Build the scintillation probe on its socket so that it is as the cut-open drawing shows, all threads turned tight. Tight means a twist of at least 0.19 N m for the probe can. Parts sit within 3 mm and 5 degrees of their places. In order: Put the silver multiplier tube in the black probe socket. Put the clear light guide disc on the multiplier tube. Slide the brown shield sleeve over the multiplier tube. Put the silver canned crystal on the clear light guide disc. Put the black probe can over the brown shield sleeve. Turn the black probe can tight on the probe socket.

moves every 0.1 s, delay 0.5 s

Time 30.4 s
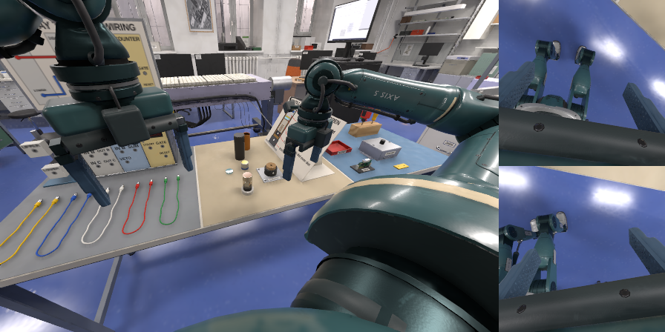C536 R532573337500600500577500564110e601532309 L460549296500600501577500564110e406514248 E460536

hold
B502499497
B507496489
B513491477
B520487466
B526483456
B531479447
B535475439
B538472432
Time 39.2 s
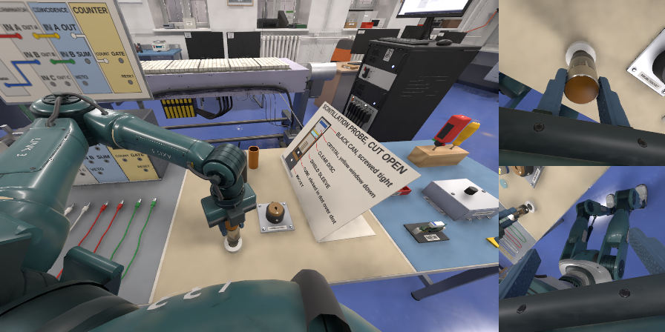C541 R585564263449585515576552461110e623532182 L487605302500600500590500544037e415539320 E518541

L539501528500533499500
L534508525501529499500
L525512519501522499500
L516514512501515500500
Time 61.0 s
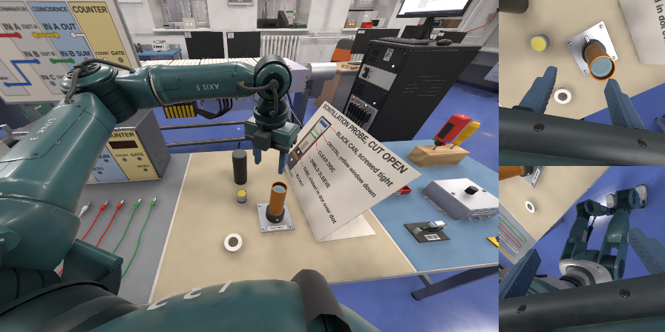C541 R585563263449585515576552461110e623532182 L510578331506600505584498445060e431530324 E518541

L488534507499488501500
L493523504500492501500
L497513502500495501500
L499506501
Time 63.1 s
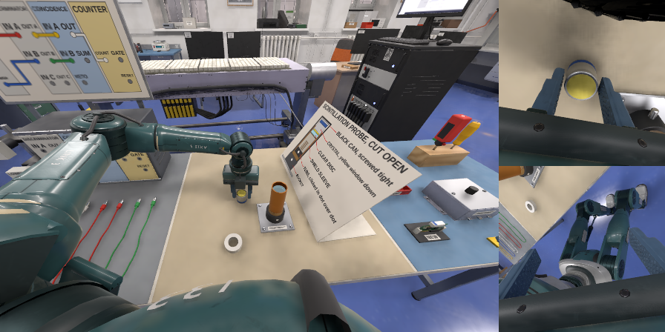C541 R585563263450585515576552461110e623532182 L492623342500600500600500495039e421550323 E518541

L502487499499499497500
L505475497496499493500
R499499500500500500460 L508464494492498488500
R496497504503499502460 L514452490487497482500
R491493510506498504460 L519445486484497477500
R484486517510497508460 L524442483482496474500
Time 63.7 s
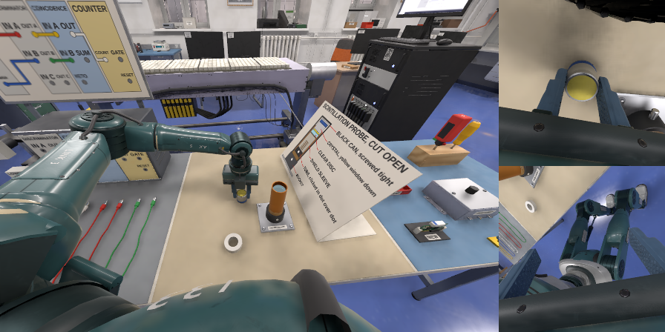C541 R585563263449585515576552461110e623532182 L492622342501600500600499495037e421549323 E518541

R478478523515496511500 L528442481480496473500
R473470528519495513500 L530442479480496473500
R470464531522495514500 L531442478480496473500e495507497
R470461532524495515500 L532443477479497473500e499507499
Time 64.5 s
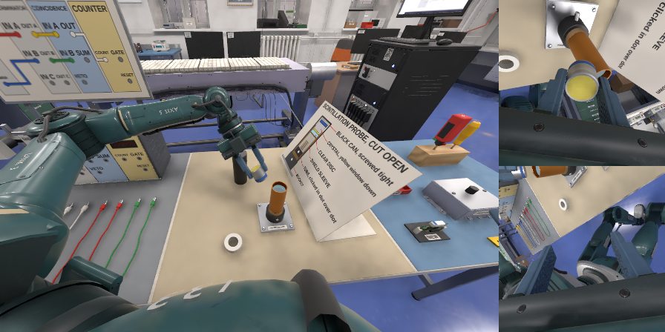C541 R575554273436571529568570479064e626538187 L507582331554577465584448515037e409548318 E518541

R477488525517500508500 L532454476481499476500
R484495517511501505500 L528463479484499480500
R490499510506501503500 L523474483488500486500e521519503
L516485488493500491500e515511502
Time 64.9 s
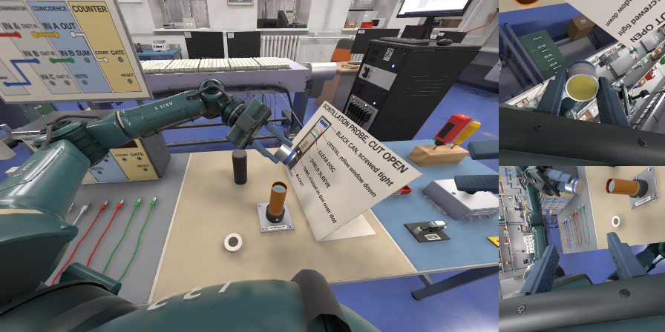C541 R562537287421542545552584512060e629547199 L520558321578536449558428538037e410553318 E518541

R499501501 L510493493497500496500
L504498497
L501500499499500500500
hold
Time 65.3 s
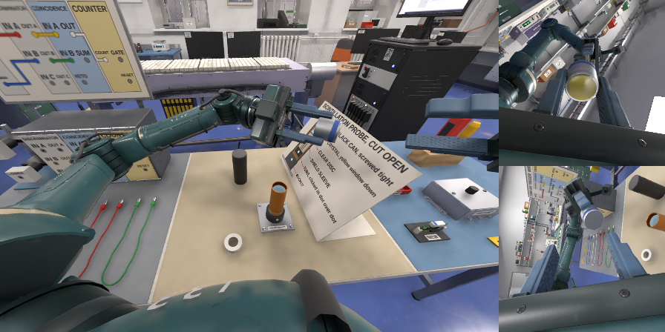C541 R552531298417520553542584534060e630555210 L533538310584493446532427560037e418564319 E518541

hold
R498501503
R495502506
R491504510
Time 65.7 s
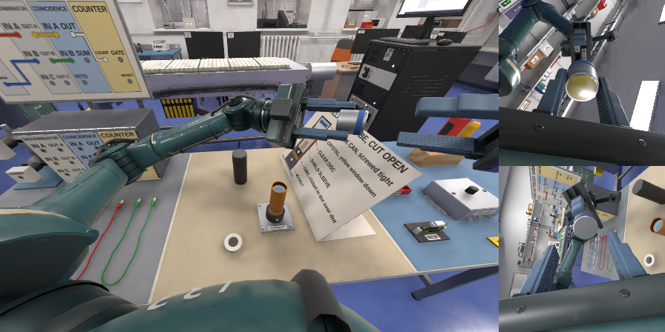C541 R551531299417518554541584535060e630556212 L538534307583483447527428565037e423566320 E518541

R487506513
R483506514
R481505513
R483504511
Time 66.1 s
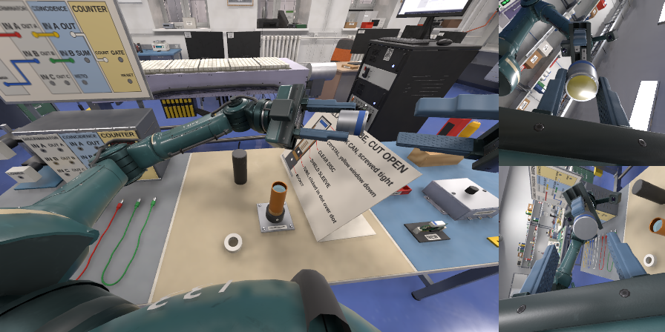C541 R551531300418518554541584535060e630556212 L538534307583483447527429565037e423567320 E518541

R485503509500499501468
R490502507
R495501504500500500500
R498500501
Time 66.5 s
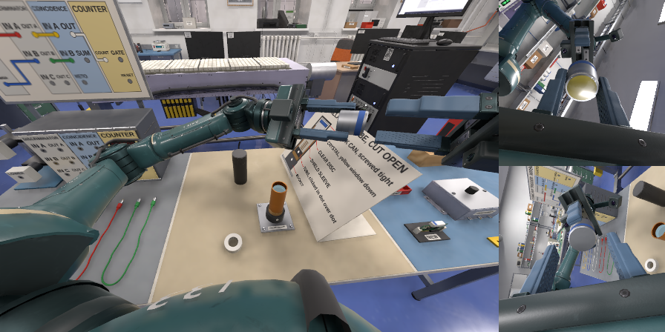C541 R545534305417518553541584535060e629559221 L538534307583483447527429565037e423567320 E518541

hold
hold
L500499500500500500523
hold
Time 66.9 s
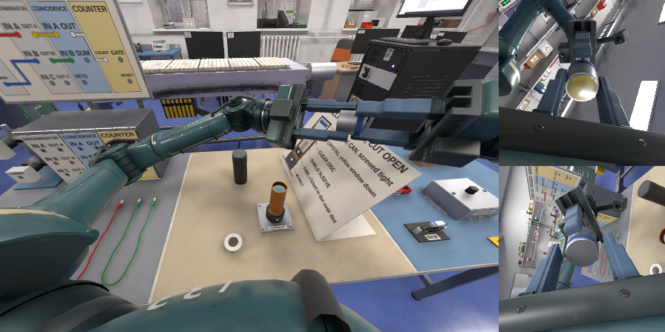C541 R539535309417517553540584536047e627561229 L538534307583483447527429565037e423567320 E518541

hold
hold
hold
hold
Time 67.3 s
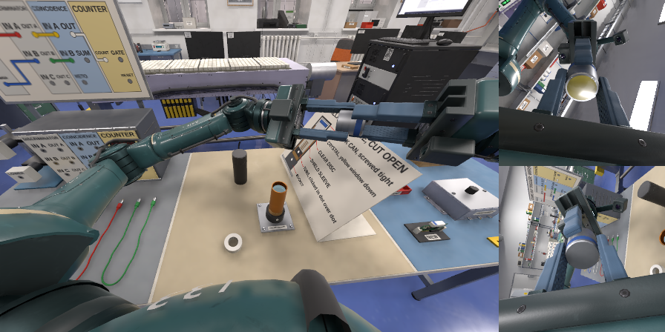C541 R538535309417518553540584535037e627561229 L538534307583483447527429565037e423567320 E518541

L500501500
R502499499500500499500 L496502502
R503500498499500498500 L490502506501500500500
R500503501496500494500 L483504513502500503500
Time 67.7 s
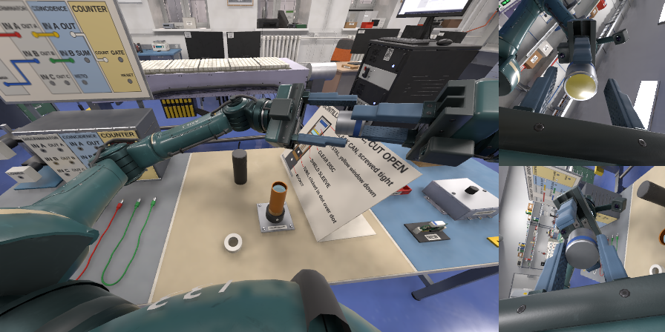C541 R538535309417518553541584535037e627560229 L538533307583483447527429565060e423567320 E518541

R496509504492500488500 L477508519503500508500
R489517509488501482500 L471514527506500515500
R484526513485501478500e488474542 L468518533509500521500
R482534515483501475500 L467523536511500526500
R483539514482501474500 L468528538513499530515
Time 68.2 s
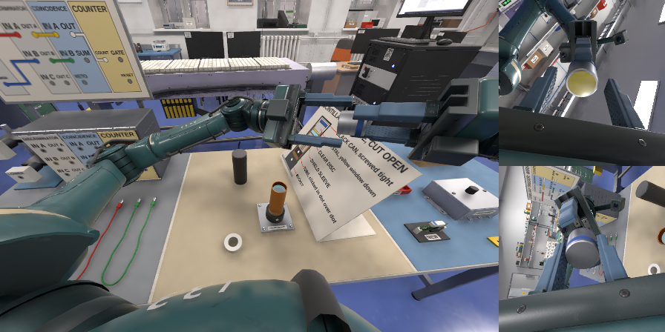C541 R539535309417519553542584535037e627560229 L536534308583483447527429565060e421567319 E518541

R484541513482501473500 L468532539514498533500
R484541512482501473500 L467534539514498533500
R484540511482501473500 L467535538515497533500e509472504
R485539511482500473500 L467535538515497532500e510474503
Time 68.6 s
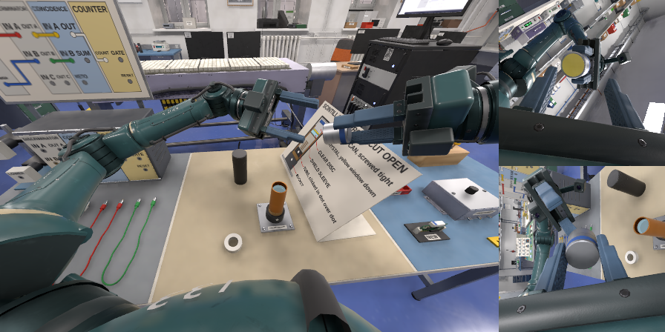C541 R534543313426548547562576521037e625552242 L525540319584505446541430559060e413558318 E518541

R487536511484500475500 L466534538516496532500
R488532510487501478500 L466534538516496532500
R490526507490501483500 L467534537517495531500
R493520505493500489500 L468532536517496529500
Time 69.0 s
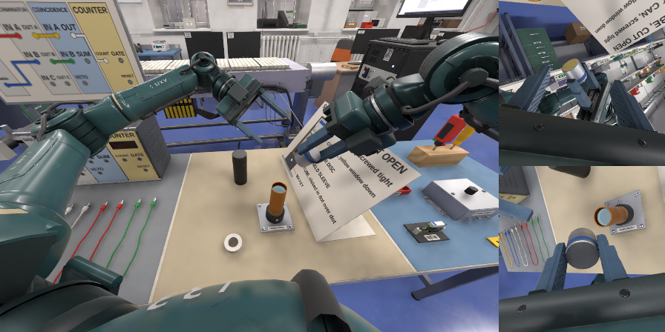C541 R527561318454584530588548502037e612543264 L511554336572552454569446547075e412545319 E518541

R497513503496500495500 L473527531514496524500
R499507501 L480522524511497519500
R500502500500500500500 L488517515508499513500
L494511508505500507500
